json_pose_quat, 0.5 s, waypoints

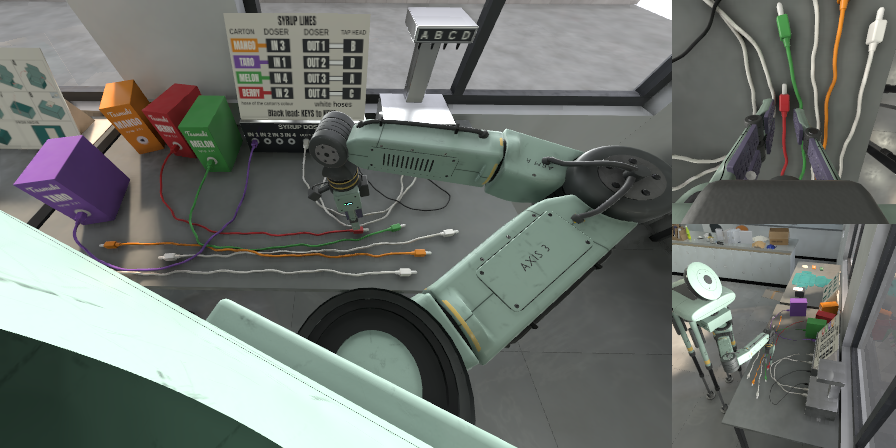R 542 119 65, 10 -19 -98, -88 -47 1, 24. Base. Head 24 57. Camera 220 29 547, 50 22 -84, 41 -91 0
{"arm": {"position": [0.542, 0.119, 0.065], "rotation": [0.059, 0.852, -0.513, 0.092], "gripper": 0.024}, "base": [0.000, 0.000, 0.000], "head": [0.419, 0.993]}

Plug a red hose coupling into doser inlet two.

{"arm": {"position": [0.561, 0.075, 0.064], "gripper": 0.000}, "head": [0.421, 0.991]}
